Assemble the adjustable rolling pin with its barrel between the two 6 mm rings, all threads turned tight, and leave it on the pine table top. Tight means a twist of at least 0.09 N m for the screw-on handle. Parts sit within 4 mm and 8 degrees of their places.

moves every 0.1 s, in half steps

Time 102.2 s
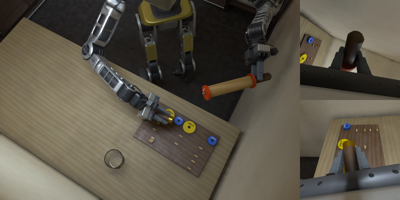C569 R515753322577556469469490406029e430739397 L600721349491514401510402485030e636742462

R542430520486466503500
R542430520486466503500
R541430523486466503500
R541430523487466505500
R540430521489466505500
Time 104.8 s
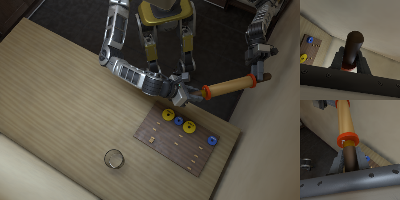C569 R543719335580560508527475407029e455720378 L600721349490514401510402485030e636742462

R500500502531502507500
R500498502533502508500
R501498504533502508500
R501498504533502508500
R500500502533502508500
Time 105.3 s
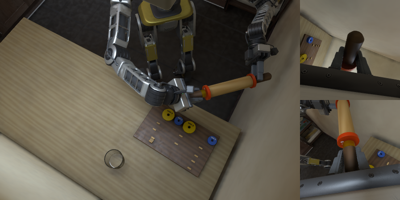C569 R543719335575561526527508404029e463714375 L600721349491514401510402485030e636742462

R500500502533502508500
R500498502533502508500
R500498502533502508500
R500498502533502508500
R500498502531502507500
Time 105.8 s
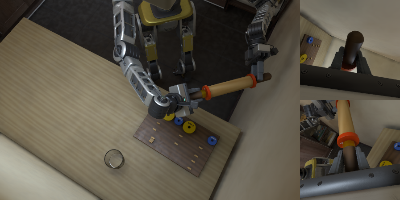C569 R542719335570557543523540411029e473707374 L600721349491514401510402485030e636742462

R500498502517502504500
hold
hold
hold
R500500500500500500514
hold
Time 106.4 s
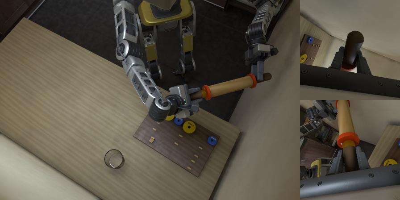C569 R542719335569556546522544413030e476705375 L600721349491514401510402485030e636742462

hold
hold
R500500500501500498500
R502500500503504489500
R502500501505510480500
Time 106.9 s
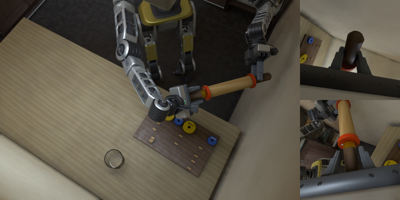C569 R543719335572553546523544413043e475706375 L600721349491514401510402485030e636742462

R500500500506514474500
R500498500507516469500
R502498500509516469500
R502498500509516469500e476566519
R500498500508516467500
